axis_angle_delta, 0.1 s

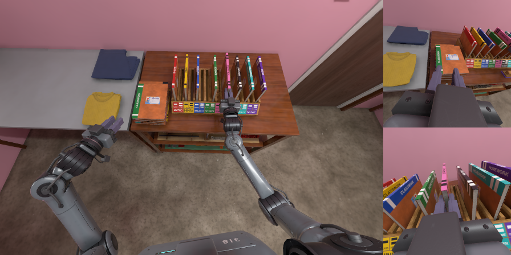R 630 -259 171, 98 -17 -12, -17 -99 0, 12. L 495 273 255, 83 -34 -44, -37 -93 0, 28. Base. Camera 215 -8 789, 36 -5 -93, -14 -99 0

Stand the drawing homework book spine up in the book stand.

right position: 0.8 -0.1 -1.7; rotation: 0.10 0.99 0.00 0.9; gripper: 0.0
left position: 0.0 0.0 0.0
base: 0.0 0.0 0.0
